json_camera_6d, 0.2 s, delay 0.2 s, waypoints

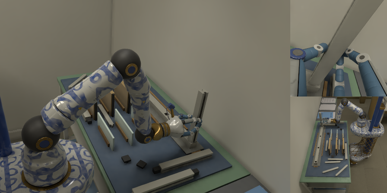R 224 110 1127, 91 -15 39, 41 50 -76, 21, tips 0 -34 146, 7 8 148, -7 8 147. Base. Camera 818, 9 -85 -51
{"arm": {"position": [0.224, 0.110, 1.127], "rotation": [0.078, -0.855, -0.513, 0.412, 0.496, -0.765], "gripper": 0.021, "thumb": [0.000, -0.034, 0.146], "index": [0.007, 0.008, 0.148], "middle": [-0.007, 0.008, 0.147]}, "base": [0.000, 0.000, 0.000]}

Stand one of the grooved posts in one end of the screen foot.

{"arm": {"position": [0.224, 0.111, 1.127], "rotation": [0.083, -0.852, -0.517, 0.411, 0.502, -0.761], "gripper": 0.025, "thumb": [0.000, -0.039, 0.146], "index": [0.013, 0.010, 0.147], "middle": [-0.014, 0.010, 0.146]}, "base": [0.000, 0.000, 0.000]}
